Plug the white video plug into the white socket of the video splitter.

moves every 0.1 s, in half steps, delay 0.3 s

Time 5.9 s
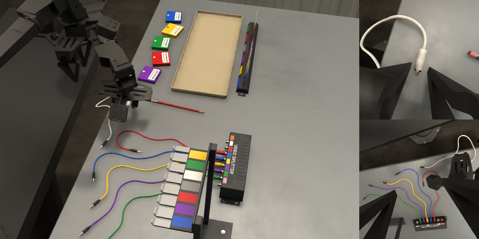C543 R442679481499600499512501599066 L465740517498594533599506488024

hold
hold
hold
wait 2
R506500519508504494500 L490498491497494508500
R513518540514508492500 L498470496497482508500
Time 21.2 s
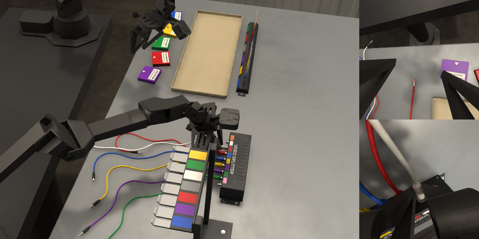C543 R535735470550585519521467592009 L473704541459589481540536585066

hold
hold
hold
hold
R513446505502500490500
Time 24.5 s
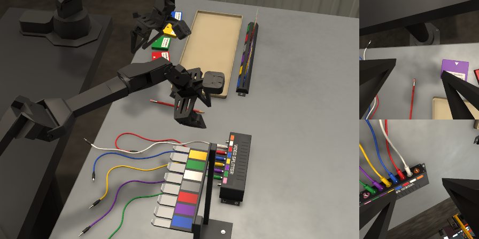C543 R523709473549585518522468592066 L473704541459589482540536585066

hold
hold
hold
hold
hold
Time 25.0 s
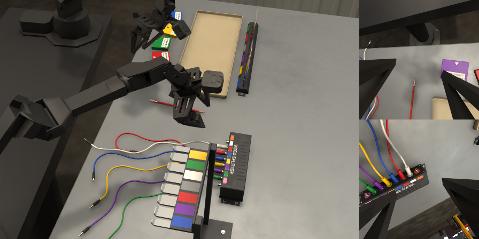C543 R523709473549585518522468592066 L473704541459589482540536585066

hold
hold
hold
hold
hold
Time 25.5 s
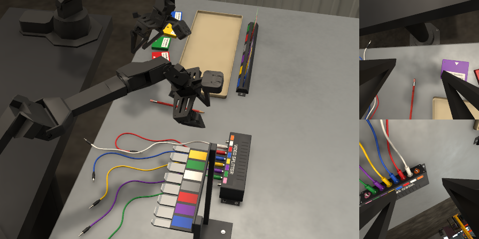C543 R523709473549585518522468592066 L473704541459589482540536585066

done
